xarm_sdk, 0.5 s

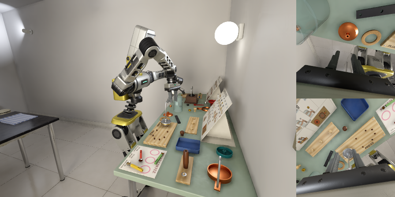R 327 -7 1035, 8 -4 -100, -47 -88 0, 39. L 212 286 941, -45 0 -89, 1 -100 0, 37. Base. Camera 549 -974 1314, -38 89 -26, 92 38 -5
right.set_servo_cartesian([326.5, -7.2, 1035.3, -179.9, -5.4, -28.4])
right.set_gripper_position(303)
left.set_servo_cartesian([211.8, 285.7, 940.7, 179.9, 26.7, 0.3])
left.set_gripper_position(286)
base.move(0.0, 0.0, 0.0)

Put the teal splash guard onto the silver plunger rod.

right.set_servo_cartesian([451.0, -81.5, 1036.1, -179.8, -15.6, -16.1])
right.set_gripper_position(419)
left.set_servo_cartesian([211.8, 285.8, 940.7, 179.9, 26.7, 0.3])
base.move(0.0, 0.1, 0.0)
